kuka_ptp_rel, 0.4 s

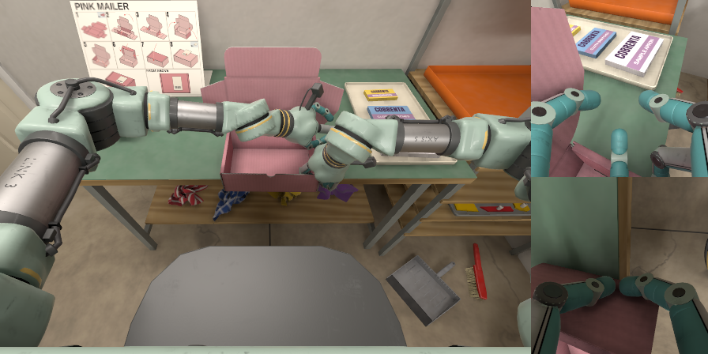R joints 82 39 -94 121 -151 96 87, 492 -140 24, 36 5 -93, -81 51 -29, 10, tips 0 -13 144, 10 3 143, -14 8 145. L joints 87 15 -104 94 -149 19 -11, 569 -169 121, 37 -83 -42, -71 -55 45, 43, tips 0 30 147, 26 -14 146, -25 -15 147. Torso joints 257. Base. Head 0 52. Camera 101 -1 525, 61 0 -79, 0 -100 0

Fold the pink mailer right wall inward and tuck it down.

R: PTP_REL {A1 -0.07, A2 -0.01, A3 0.04, A4 -0.32, A5 0.17, A6 -0.20, A7 -0.19}
R: GRIP(6.5)
L: PTP_REL {A1 -3.42, A2 0.28, A3 1.87, A4 -1.34, A5 1.80, A6 -0.04, A7 -5.13}
L: GRIP(44.4)
L: SET_middle({middle_x -1.6, middle_y -0.6, middle_z -0.1})
